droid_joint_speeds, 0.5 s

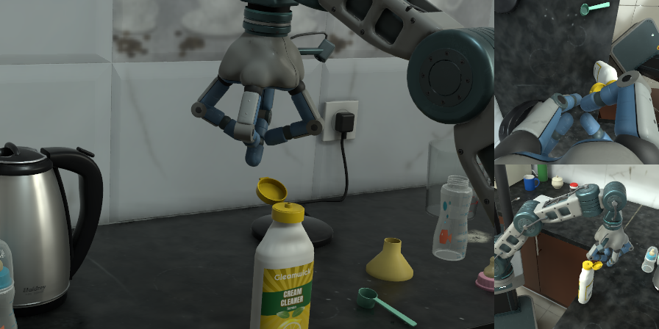R joints -38 -26 30 43 -4 103 -115, 385 503 253, 4 5 -100, -100 -5 -4, 2, tips 0 0 157, 21 0 124, 0 21 125, -21 0 124. Torso joints 540. Camera -620 250 518, 93 24 -26, 27 -96 6

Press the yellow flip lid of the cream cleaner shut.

[0.26, -0.29, -0.17, 0.47, -0.48, -0.29, 0.51, 0.99, 0.000, 0.000, 0.000, 0.000, 0.000, 0.000, 0.000, 0.000, 0.000, 0.000, 0.000, 0.000, 0.000]
